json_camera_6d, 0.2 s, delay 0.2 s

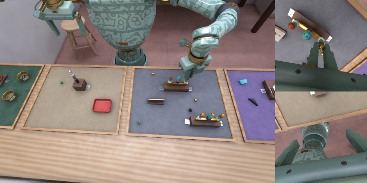R -292 -257 619, 5 49 87, -100 -3 7, 110. L 232 -71 651, 5 48 88, 95 -30 11, 12. Base. Camera 657, -5 -49 -87
{"right": {"position": [-0.292, -0.257, 0.619], "rotation": [-0.061, 0.872, -0.486, -0.997, -0.029, 0.072], "gripper": 0.110}, "left": {"position": [0.232, -0.071, 0.651], "rotation": [-0.319, -0.823, 0.471, 0.946, -0.304, 0.109], "gripper": 0.012}, "base": [0.000, 0.000, 0.000]}

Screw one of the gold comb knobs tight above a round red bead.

{"right": {"position": [-0.292, -0.257, 0.619], "rotation": [-0.061, 0.871, -0.487, -0.997, -0.030, 0.072], "gripper": 0.110}, "left": {"position": [0.232, -0.071, 0.652], "rotation": [0.539, -0.748, 0.387, 0.841, 0.451, -0.298], "gripper": 0.000}, "base": [0.000, 0.000, 0.000]}
